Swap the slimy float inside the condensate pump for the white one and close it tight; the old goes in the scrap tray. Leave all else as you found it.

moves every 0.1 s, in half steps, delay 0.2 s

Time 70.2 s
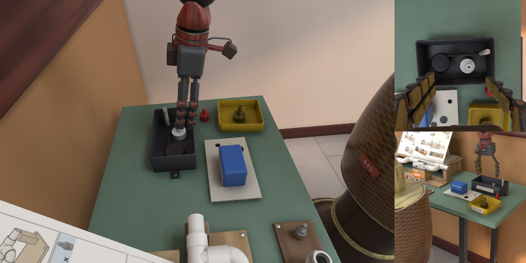C545 R489587356477597504494495600106e570438345

R552494455500498537500
R554494457500498537500
R553494451497498537500
R553496451495498536500
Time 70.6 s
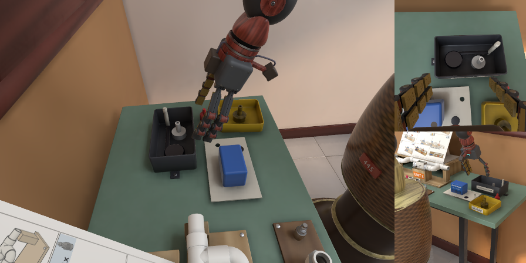C545 R500586347452588505495492600108e581433340

R552500452495496536500
R549506455493496536500
R548514457490496536500
R544518464490496533500
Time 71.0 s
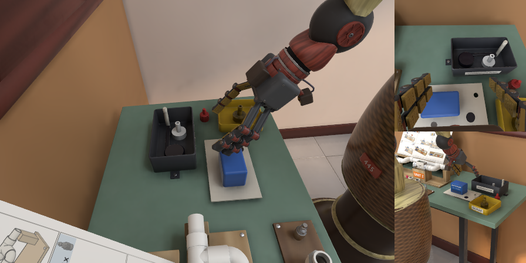C545 R510586337431573502496494600108e585436336

R539518468488494529500
R528512477492494522500
R520508486494496513500
R510502495496498507500
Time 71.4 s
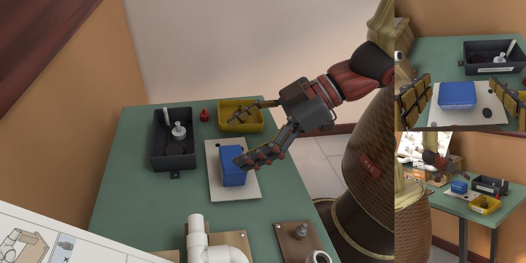C545 R518590331418558495494499600108e579446334

R504500498
hold
hold
hold
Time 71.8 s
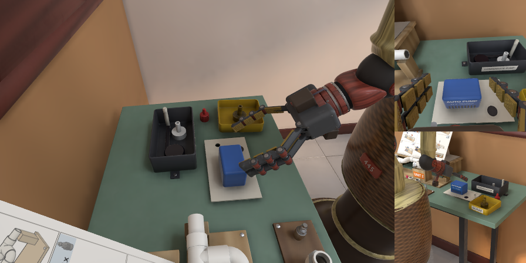C545 R519591330417555494493501600108e578449334

hold
R502498504
R500498506
hold
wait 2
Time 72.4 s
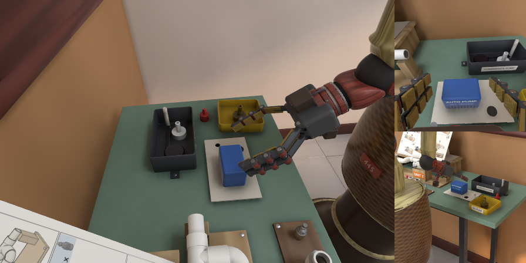C545 R519591330417555494493501600108e578449335

R499506502
R494520500
R487540499
R483552498e449556495
R484552500
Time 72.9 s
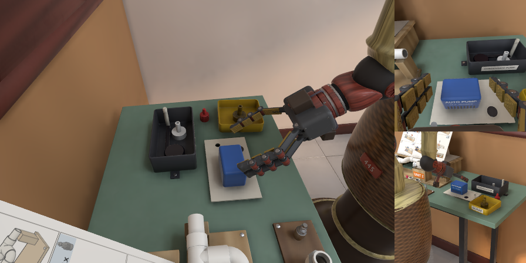C545 R517594330417555494493501600108e574453334

R487540499
R494524500
R500512500
hold
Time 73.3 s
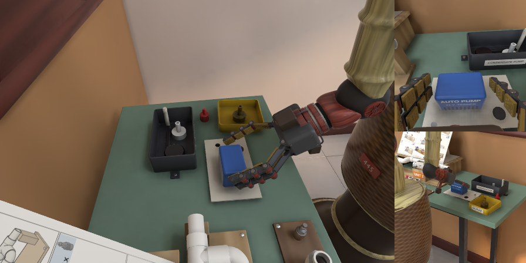C545 R514604330417555494493500600108e567463334

R502498501
hold
hold
R502498501500500500460
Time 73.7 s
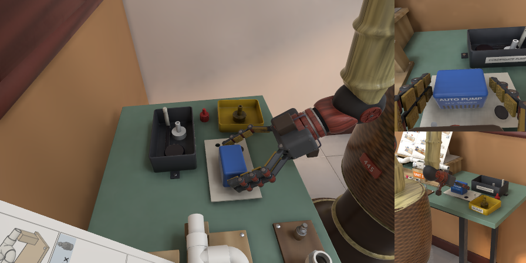C545 R514605330417555494493500600108e566463334

R502498501500500500460
R502496501500500500460
R502496501
R502496501500500500460
R502498501500500500460
R502496501500500500460
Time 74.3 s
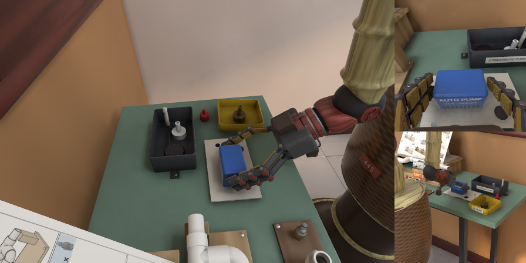C545 R514605330417555494493500600093e566463334

R502498501500500500460
R502498501500500500490
R502498501500500500490
R502496501500500500490
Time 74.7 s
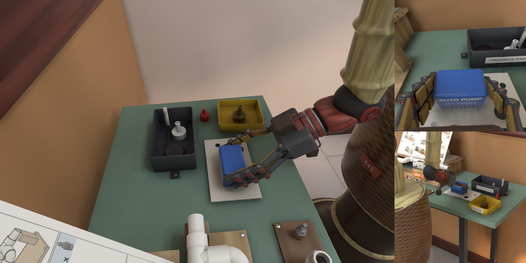C545 R514605330417555494493500600084e566463334

R502486501
R502470501
R500442503
R502420501
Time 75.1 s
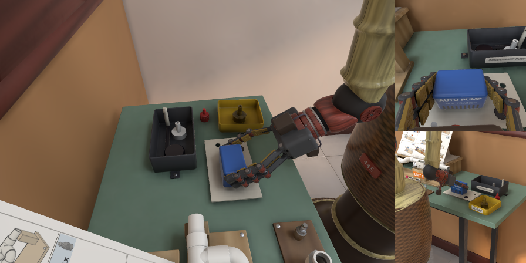C545 R514603330417555494493500600084e568461334

R499404502
R493402505
R474418517
R452440530
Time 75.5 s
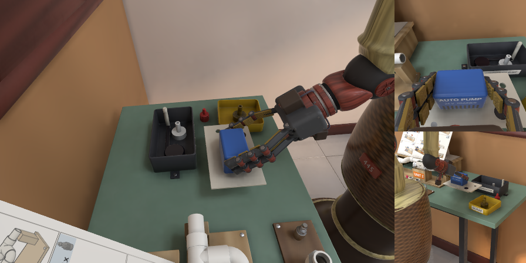C545 R514586330417556494493500600084e580445334

R427466545
R410482554
R402492561
R404494562
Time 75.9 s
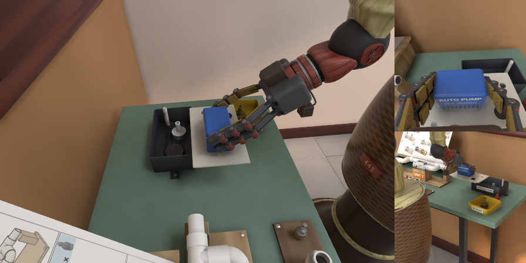C545 R500579338417555494493501600084e582440340

R413498557
R424502548
R448514532
R470522519
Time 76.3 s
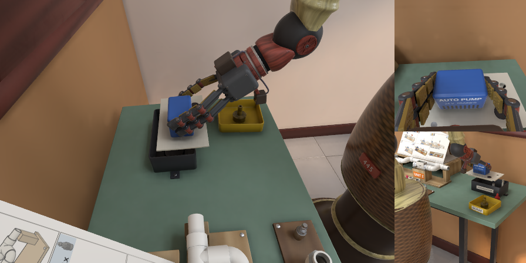C545 R481580349417555493493501600084e574444347

R492522506
R500514500
hold
R504498498
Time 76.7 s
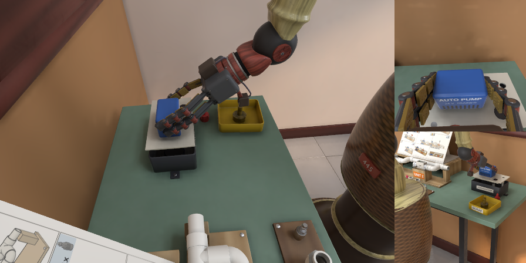C545 R477585352417555494493501600084e570449349

hold
R503496500
hold
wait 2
R504494498
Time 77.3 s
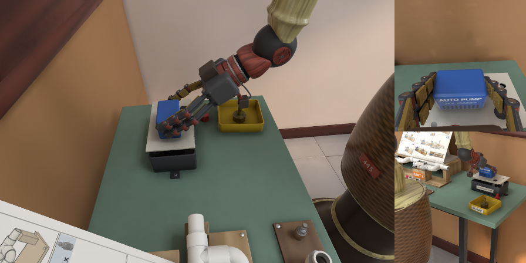C545 R477586352417555494493500600084e569450349

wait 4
R501496498502498501500
R501500498
R503502500
R503502500
R503502500
R503506500
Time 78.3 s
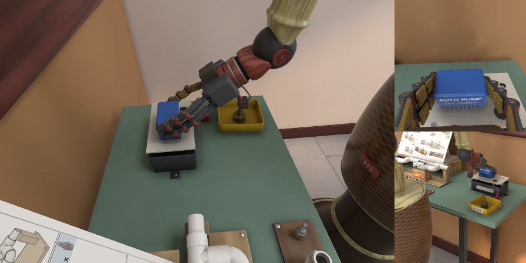C545 R477587352417555493492500600084e568451349

R503506500
R503506500
R503506500
R503508500
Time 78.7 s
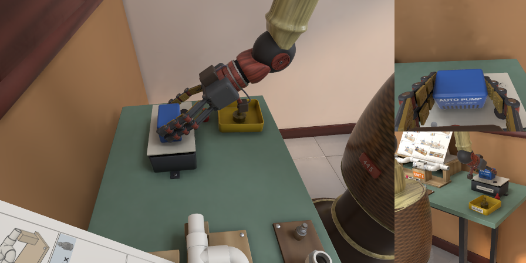C545 R477589352417555494492500600084e567452350

R503506500
R501504498
hold
hold
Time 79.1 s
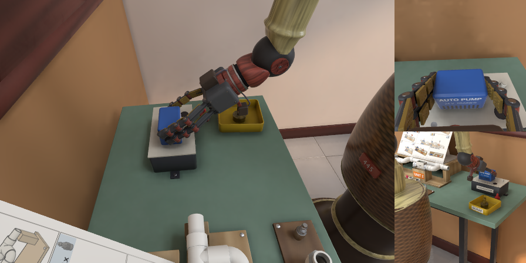C545 R477591352417555493492500600084e566454350

hold
R503500500500500500523
R503498500
hold
R503494500
R506482500
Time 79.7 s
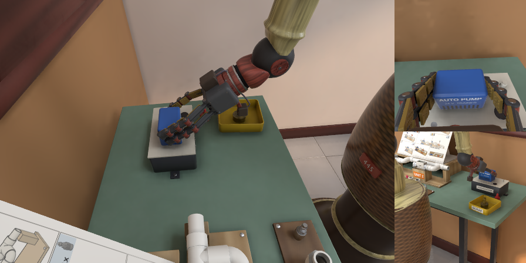C545 R477591352416555494493500600084e566454350

R508466499
R513446501
R514434502
R513438501
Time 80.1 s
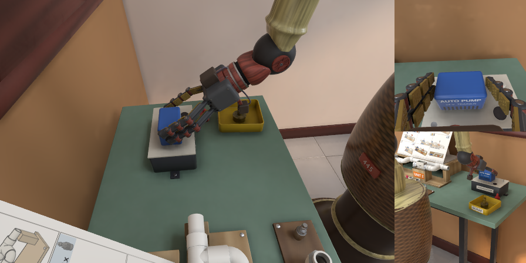C545 R478587352417555494493500600105e570449349

R508456499
R503478500
R502492501
hold
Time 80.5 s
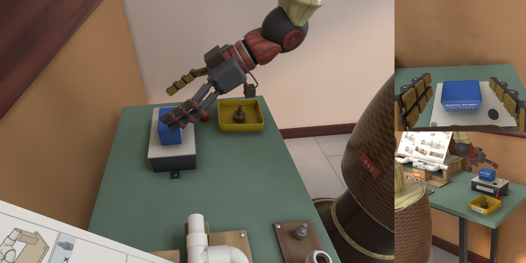C545 R480577352417555494493500600107e576442348

hold
hold
hold
R505496504503500497460
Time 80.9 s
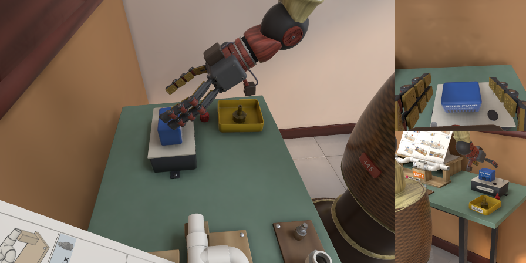C545 R480577352417555494493500600107e576442348

R508494509505502494460
R511490520512506489460
R516490530517508480500
R522490538520510475500
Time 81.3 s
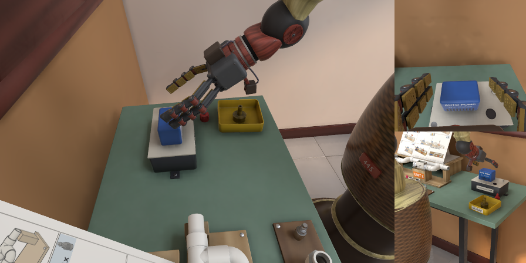C545 R481577353418557496493498600107e578440348

R526494544518510470500
R529496546515508468460
R529496549510506464460
R532498552504504461461
